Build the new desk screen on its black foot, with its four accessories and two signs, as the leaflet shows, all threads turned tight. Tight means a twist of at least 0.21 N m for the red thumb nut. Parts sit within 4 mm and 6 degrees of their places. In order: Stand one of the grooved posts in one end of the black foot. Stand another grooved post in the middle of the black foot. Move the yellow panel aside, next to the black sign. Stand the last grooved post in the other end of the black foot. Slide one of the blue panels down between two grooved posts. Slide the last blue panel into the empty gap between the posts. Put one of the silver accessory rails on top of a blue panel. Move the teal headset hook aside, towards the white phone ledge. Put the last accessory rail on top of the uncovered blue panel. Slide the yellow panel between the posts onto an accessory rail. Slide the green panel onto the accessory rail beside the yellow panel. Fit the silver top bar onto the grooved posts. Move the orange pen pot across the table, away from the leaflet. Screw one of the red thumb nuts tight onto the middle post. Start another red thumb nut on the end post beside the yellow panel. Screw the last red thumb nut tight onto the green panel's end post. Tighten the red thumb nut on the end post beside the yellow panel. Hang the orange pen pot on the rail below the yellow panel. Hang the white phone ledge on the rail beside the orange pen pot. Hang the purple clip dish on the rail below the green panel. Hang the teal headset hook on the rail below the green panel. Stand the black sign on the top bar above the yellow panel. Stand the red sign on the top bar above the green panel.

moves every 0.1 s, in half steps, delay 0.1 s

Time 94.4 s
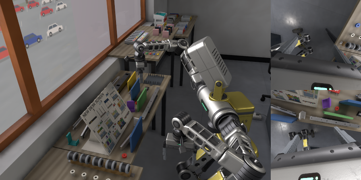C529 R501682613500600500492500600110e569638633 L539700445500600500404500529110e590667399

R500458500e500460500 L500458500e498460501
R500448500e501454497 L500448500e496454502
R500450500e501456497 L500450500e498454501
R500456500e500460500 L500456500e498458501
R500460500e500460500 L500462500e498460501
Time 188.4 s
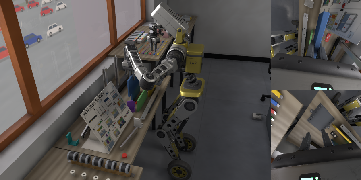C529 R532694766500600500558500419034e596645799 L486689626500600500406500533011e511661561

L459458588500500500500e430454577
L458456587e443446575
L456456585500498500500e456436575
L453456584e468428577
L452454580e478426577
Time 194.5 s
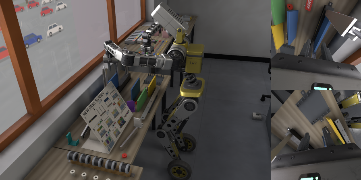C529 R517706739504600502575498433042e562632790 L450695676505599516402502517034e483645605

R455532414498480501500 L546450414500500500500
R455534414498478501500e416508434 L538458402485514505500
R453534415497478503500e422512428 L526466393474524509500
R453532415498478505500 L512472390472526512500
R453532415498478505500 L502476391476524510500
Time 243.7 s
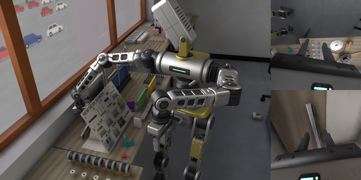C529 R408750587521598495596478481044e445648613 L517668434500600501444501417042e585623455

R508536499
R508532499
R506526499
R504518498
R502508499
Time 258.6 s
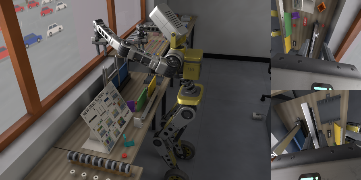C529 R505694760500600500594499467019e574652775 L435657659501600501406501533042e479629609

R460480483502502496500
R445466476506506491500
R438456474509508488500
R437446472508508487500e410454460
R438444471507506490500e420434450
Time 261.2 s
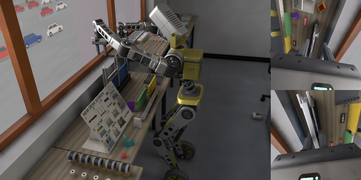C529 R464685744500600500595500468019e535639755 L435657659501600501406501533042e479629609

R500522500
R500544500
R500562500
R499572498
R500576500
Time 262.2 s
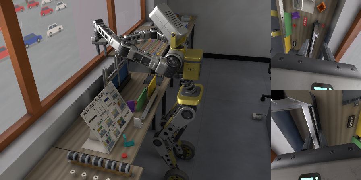C529 R464714744500600500595499468019e535651758 L434657659501600501406501533042e479629609

hold
hold
hold
R500506500502500499523
hold
hold
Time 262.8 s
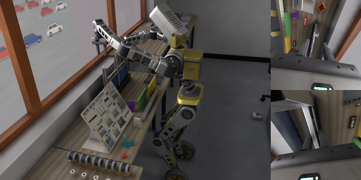C529 R464716744500600500595500468037e534653758 L435657659501600501406501533042e479629609

R499498498500500500500
R500492500 L504502502
R500470500 L523516510500502500500e497498482
R503444500e504468499 L544532519500504497500e492500473
R510420500498502501500 L565548526501508492500
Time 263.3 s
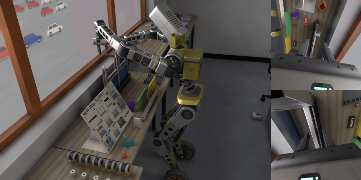C529 R464712744500600500595500468042e534652757 L438659661501600500406501534042e478629608

R524408502498504501500 L578560531500512487500
R551416504498506501500 L585566534501516484500
R575428506498508501500 L587566532504516485500
R589438508497506500500 L585566534505514484500
R593442510 L584566532505512486500
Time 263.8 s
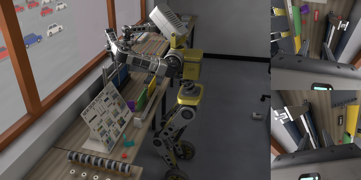C529 R477691745499600499593501463042e545642763 L460676669513599501412511546042e475636602

R595448514500496497500 L582566533504508489500
R592452516503492498500 L582566533506504491500
R575462516503492498500 L581568534506498495500
R554474515500494497500 L578570534507494500500
R529488508e522494503 L576570535510490503500
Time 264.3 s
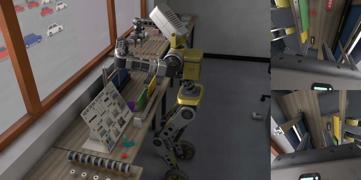C529 R500678749499600500595501467042e566640771 L482695679520598505415515550042e473646603

L576568538511488504500
R500500500 L576568538509486506500
L576568538510486507500
L576566538510486507500
L576566538509486506500
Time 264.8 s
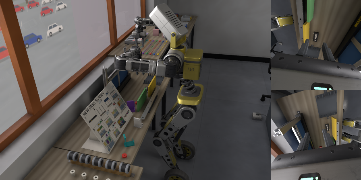C529 R502677750500600500595500468042e569639771 L503714689514598516409506540042e473653611

L576566541509488506500
L573564540510490503500
L560552533507494502500
L542536523
L522518513
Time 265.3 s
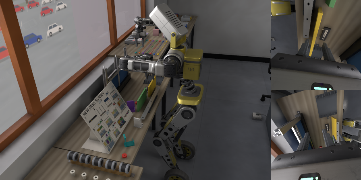C529 R502677750500600500595500468042e569639771 L522730699508597524405500533042e477661626

L506506505502500499500
L500500500
hold
L498500501
L498512504
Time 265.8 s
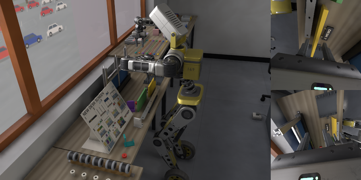C529 R502677750500600500595500468042e569639771 L524732700508597525405500532042e479663629

L499528508
L500536510
L503538510
L503538510
L502536509
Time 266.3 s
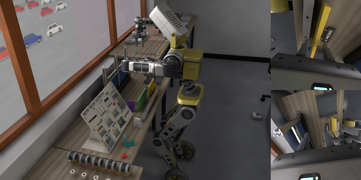C529 R502677750500600500595500468042e569639771 L524740702509597525405500533042e480667631

L503528508
L502520506
hold
L500502500
L500500500500500500460
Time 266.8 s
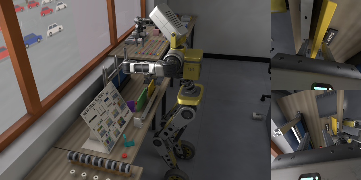C529 R502677750500600500595500468042e569639771 L524745704508597524405500533042e482671633

L500500500500500500460
L500500500500500500463
hold
L500498500
L500488500
L500476500
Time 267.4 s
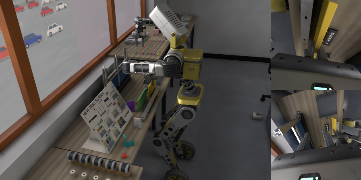C529 R502677750500600500595500468042e569639771 L524745704508597524405500533011e482671633

L500466500
L500460500
L500460500
L499468498
L500482500
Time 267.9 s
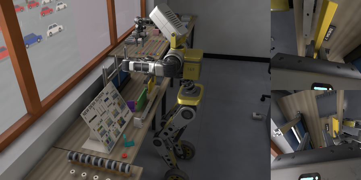C529 R502677750500600500595500468042e569639771 L524736704508597525405500533011e481666632

hold
hold
hold
L510476497
L521446494498500501500
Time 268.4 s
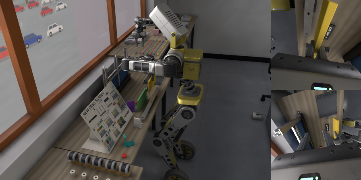C529 R502677750500600500595500468042e569639771 L525734704508597524405500532011e481665632

L518420491498500504500
L509404488498500507500
L489398486496500508500
L474400485497500510500
L456404485497500510500
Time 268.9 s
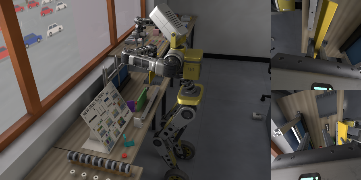C529 R502677750500600500595500468042e569639771 L526710701503597522406496532011e481652632

L446408485496500511500
L438414487496500508500
L430420487498500507500
L423426488498500507500
L420430487
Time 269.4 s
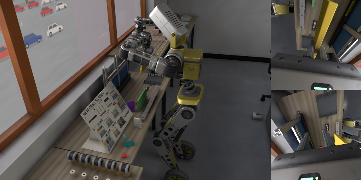C529 R502677750500600500595500468042e569639771 L509686697495598520406489533011e479639623

L418434487
L415438486
L410442487502498499500
L409448488502498496500
L406454488502500493500
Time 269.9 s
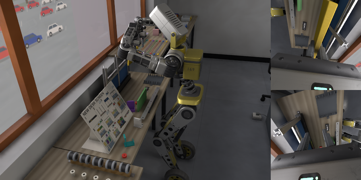C529 R502677750500600500595500468042e569639771 L486668693496598520406489532011e478634614

L406458488502500493500
L403466488504500492500
L402474489504500492500
L399488488503500490500
L402500489503500490500
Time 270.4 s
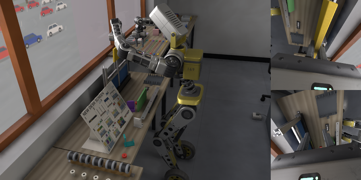C529 R502677750500600500595500468042e569639771 L459659689504597523405496532011e478634613

L420512490504500495500
L445520494502500499500
L473516498
hold
hold
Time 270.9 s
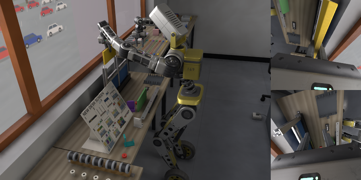C529 R502677750500600500595500468042e569639771 L444662688508597524405500533011e479635620

L500498500
hold
L500502500
L497510500
L496518498502498499500
L497526500
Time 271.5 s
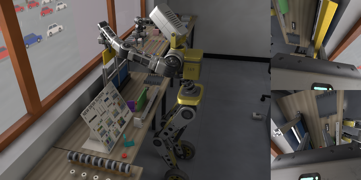C529 R502677750500600500595500468042e569639771 L444663687508597524405500532011e479636620

L500532500
L500532500
L500526500
L500516500
L500504500
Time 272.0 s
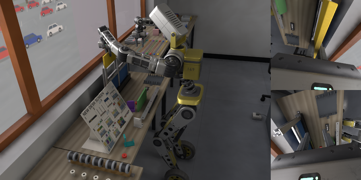C529 R502677750500600500595500468042e569639771 L443671687508596525405500532011e476640617

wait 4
L500498500
hold
hold
hold
L500522500
L500546500
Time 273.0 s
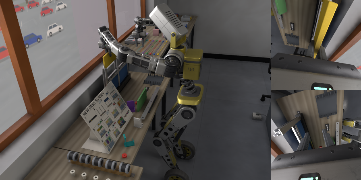C529 R502677750500600500595500468042e569639771 L443671688508596525405500532011e476641617

L499566498
L499570498
L500568500
L500558500
L500542500
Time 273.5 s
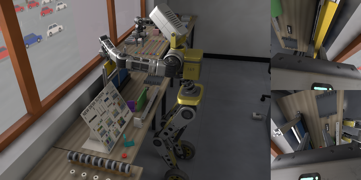C529 R502677750500600500595500468042e569639771 L443689687508596525405500532011e474649612

L500526500
hold
L500502500
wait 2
L500502500500500500523
hold
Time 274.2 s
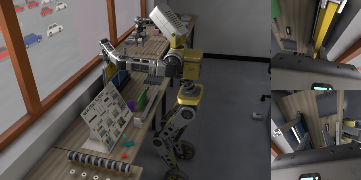C529 R502677750500600500595500468042e569639771 L443693687508597525405500532011e473653611

hold
L500500500
R499506488 L498486497
R500518467 L496462491
R500532443 L496436481
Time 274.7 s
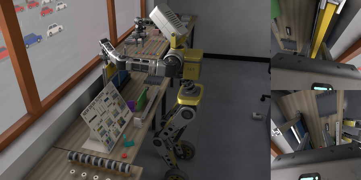C529 R502678748500600500595500468042e568639771 L443691687508597525405500532034e473652611

R501542424 L497416472500502500500
R501548414 L500420453499504498500
R501548412 L509442428499506496500
R498548411 L514466409499508496500
R498548411e449492478 L517482400499506496500
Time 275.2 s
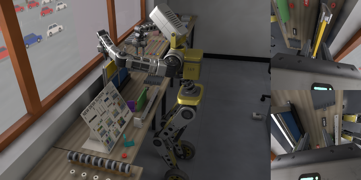C529 R502690727500600500595500468042e561640770 L444673674511596524406501535034e473644604

R500550413 L519492398498504497500
R501548414 L519500398
R500550413 L517504400500500500500
R501550412 L516506398500496500500
R501548412 L516508398500494500500
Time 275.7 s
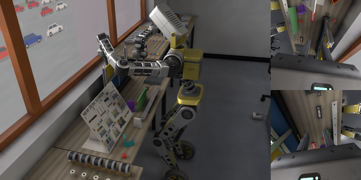C529 R502704702500600500595500468042e545640762 L448672646512596524407502537034e475647578

R500548413 L514510399501496502500e539508408
R500548413 L512512399500496503500e542512416
R500548413 L510512400500496503500e545514424
R500548413 L508514411
R500550413 L506512431500498500500
